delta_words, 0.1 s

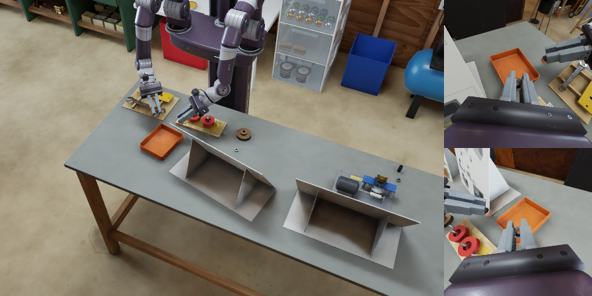R -277 1325 1350, 28 53 -80, -94 0 -34, 15. L -165 1325 1307, -79 53 -29, -34 1 94, 14. Base. Camera 1452, 1 76 65, 100 -1 0

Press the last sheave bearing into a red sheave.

R left 2 down 1 tipaway 0 close 15 L left 2 down 1 tipaway 0 close 14 B487510501
